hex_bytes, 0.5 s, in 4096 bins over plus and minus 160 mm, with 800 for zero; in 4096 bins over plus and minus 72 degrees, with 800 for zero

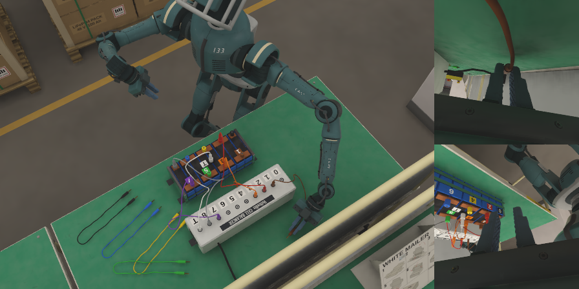R -308 1333 939, 53 85 -2, 4 0 100, 20. L 236 1585 444, -57 58 -58, 71 0 -70, 10. Base. Camera 1617, -4 88 47, 100 4 0

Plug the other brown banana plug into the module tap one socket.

800800800800800800D0839F7144E29F88A0929FF2800800800
